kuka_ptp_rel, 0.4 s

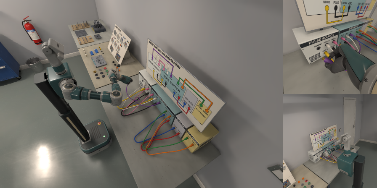R joints 78 34 -92 112 25 -94 144, 600 -55 1023, 51 28 -82, 58 -81 8, 5, tips 18 33 124, 16 61 126, 7 45 62, -10 43 56, -22 42 51. Torso joints 750. Base. Camera 209 -992 1979, 32 57 -76, 88 -48 1

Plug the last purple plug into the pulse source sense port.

PTP_REL {A1 -3.16, A2 -4.76, A3 5.84, A4 -10.63, A5 6.70, A6 -4.86, A7 8.21}
GRIP(0.0)
SET_thumb({thumb_x -1.0, thumb_y 0.1, thumb_z 0.0})
